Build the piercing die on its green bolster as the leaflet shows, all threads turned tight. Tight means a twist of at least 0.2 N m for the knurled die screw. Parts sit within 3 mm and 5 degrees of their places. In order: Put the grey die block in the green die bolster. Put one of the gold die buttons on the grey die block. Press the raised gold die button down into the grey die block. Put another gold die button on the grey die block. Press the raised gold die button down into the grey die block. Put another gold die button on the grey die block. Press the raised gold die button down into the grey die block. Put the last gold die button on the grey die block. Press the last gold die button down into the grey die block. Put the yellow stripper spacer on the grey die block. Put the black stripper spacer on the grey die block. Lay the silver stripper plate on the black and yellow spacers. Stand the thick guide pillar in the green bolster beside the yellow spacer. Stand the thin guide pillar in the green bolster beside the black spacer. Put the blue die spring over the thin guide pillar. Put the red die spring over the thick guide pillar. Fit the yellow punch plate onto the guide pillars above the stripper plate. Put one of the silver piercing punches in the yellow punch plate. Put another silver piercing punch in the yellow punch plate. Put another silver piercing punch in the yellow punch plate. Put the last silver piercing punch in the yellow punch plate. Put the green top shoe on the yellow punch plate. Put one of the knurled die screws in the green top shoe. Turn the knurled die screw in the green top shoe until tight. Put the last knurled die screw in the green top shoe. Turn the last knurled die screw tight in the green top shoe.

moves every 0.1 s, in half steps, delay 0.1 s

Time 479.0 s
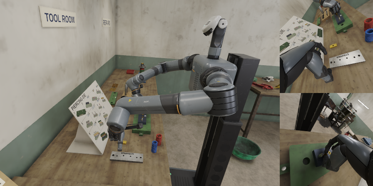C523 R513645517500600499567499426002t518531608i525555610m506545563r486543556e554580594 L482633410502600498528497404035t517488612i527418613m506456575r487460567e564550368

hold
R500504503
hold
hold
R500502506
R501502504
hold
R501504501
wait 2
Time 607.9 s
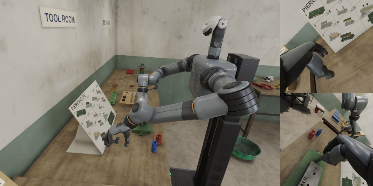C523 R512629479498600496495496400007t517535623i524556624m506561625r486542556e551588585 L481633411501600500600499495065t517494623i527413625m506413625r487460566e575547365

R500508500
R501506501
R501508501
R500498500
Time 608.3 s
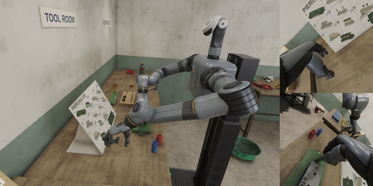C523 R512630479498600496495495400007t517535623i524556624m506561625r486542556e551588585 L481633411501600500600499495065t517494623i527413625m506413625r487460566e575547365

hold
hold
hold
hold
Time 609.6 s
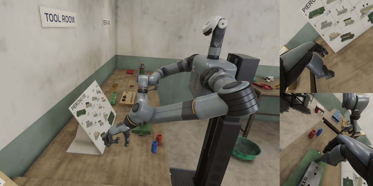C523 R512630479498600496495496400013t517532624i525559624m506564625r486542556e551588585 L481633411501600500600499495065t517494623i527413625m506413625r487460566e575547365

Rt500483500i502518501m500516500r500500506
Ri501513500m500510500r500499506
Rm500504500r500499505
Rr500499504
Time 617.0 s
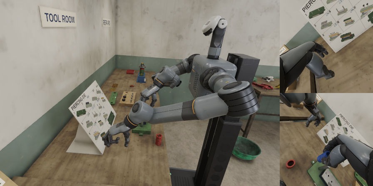C523 R517609463499600498406499467019t517528623i525562625m506565625r486542557e542594559 L481633411501600500600499495065t517494623i527413625m506413625r487460566e575547365

R484514551503512500500
R492512526500506500500
R497506509500504500500
hold
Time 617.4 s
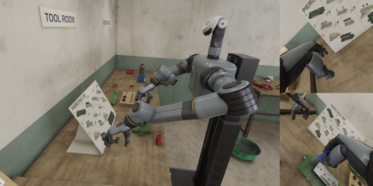C523 R512610478499600498402499479019t517528623i525562625m506565625r486542557e546596569 L481633411501600500600499495065t517494623i527413625m506413625r487460566e575547365

hold
R500500500
R501502499501500504500
R501504496502500507500
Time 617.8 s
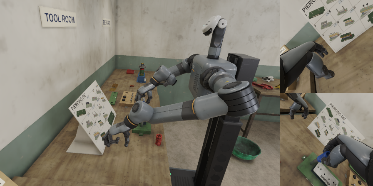C523 R512611478499600499402499480019t517528623i525562625m506565625r486542557e546596568 L481633411501600500600499495065t517494623i527413625m506413625r487460566e575547365

R501506496503498506500
R501508499
R501508501500500500500
R501508501t502518495m500490496r500501500
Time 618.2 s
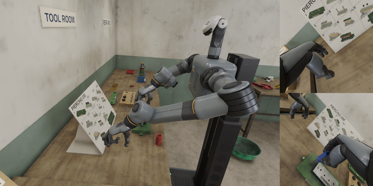C523 R512612477496600500402496479019t517528623i525562625m506565625r486542557e546596568 L481633411501600500600499495065t517494623i527413625m506413625r487460566e575547365

R500508500
R500510500
R500510500
R500510500
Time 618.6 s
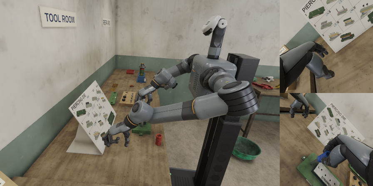C523 R512614477496600500402496479019t517528623i525562625m506565624r486543557e547596569 L481633411501600500600499495065t517494623i527413625m506413625r487460566e575547365

R500512500
R501510501
hold
hold
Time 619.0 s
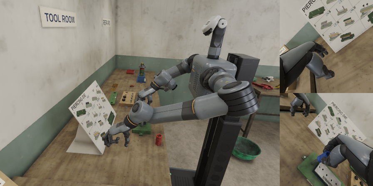C523 R512617477496600500402496479019t517528623i525562625m506565624r486543557e548597569 L481633411501600500600499495065t517494623i527413625m506413625r487460566e575547365

R500506500
R500514500
R499528501
R500540500
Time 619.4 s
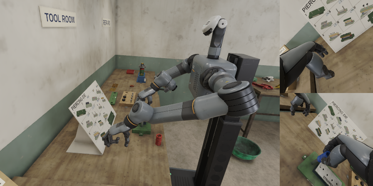C523 R512618477496600500402496479019t517528623i525562625m506565624r486543557e548598570 L481633411501600500600499495065t517494623i527413625m506413625r487460566e575547365

R500550500
R500554500499500501500e513510510
R501554501e513508510
R501552501e513512507
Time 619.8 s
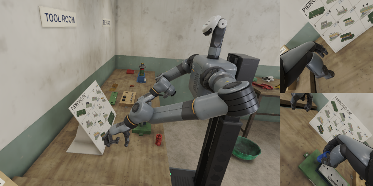C523 R511628477495600500402496479019t517528623i525562625m506565624r486543557e551600571 L481633411501600500600499495065t517494623i527413625m506413625r487460566e575547365

R500544500e511512503
R500536500e509508503
R500524500
R500512500
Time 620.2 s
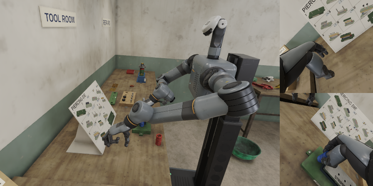C523 R512638477495600500402495479019t517528623i525562625m506565624r486543557e553602572 L481633411501600500600499495065t517494623i527413625m506413625r487460566e575547365

R500504500
hold
hold
Rt501509498i500495499m500495499 L498500490
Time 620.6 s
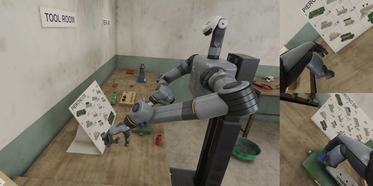C523 R511639477495600499402495479019t517528623i525562625m506565624r486543557e554602572 L481633411501600500600499495065t517494623i527413625m506413625r487460566e575547365

R501500501t500501500i500500501m500499500 L497498477
R501492501t500499500i500501500m500501500 L495498456
R500480500t500498500i500501500m500502500 L493498441
R500454500i500502499m500502499 L493498441501500501500
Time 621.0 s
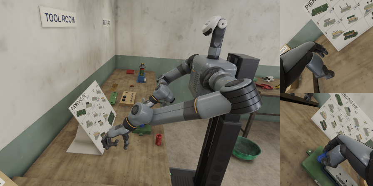C523 R512638478495600500402495479022t517526624i525563625m506567625r486543557e554602572 L480633404501600500600499495065t517494623i527413625m506413625r487460566e577546365

R500432500t500498500i500503500m500503500 L494496452
R501422499t500492500i501511500m500508500r500498504 L498498473
R503424497500498500500t500487500i501516500m500513500r500497506e476476490 L500498492
R510442490500490500500i501514500r500498507
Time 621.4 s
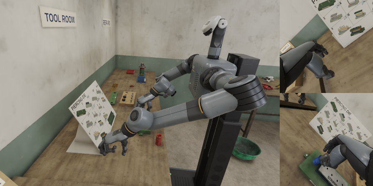C523 R512624477495600499402495479033t517521624i526570625m506572625r487542559e551600571 L480633396500600501600500495065t517494623i527413625m506413625r487460566e579543365

R514468483501482499500r500499506
R521494473501474499500
R528512466499468499500r500500503
R531522463499464499500
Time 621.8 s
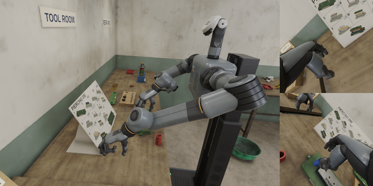C523 R515619473496600499407496465052t517512624i527581625m506581624r487540566e547597570 L480633396500600501600500495065t517494623i527413625m506413625r487460566e579542365

R531524463500462497500
R529522464501464499500
R531524463500464500500
R529524461499464499500
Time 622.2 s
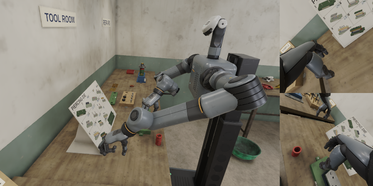C523 R521623466497600499418497443052t516512623i527581625m506581624r487540567e547597569 L480633396500600501600500495065t517494623i527413625m506413625r487460566e579542365

R529524461500464497500
R531522463500464497500e489490489
R529522464499464499500
R529522464500464500500
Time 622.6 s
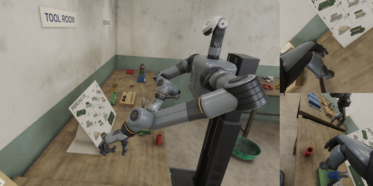C523 R528628458498600499436498423052t516512623i527581625m506581624r487540567e546596567 L480633396500600501600500495065t517494623i527413625m506413625r487460566e579542365

R531524463501464499500
R526524464501466499500
R525524468500470497500
R519520477499478499500
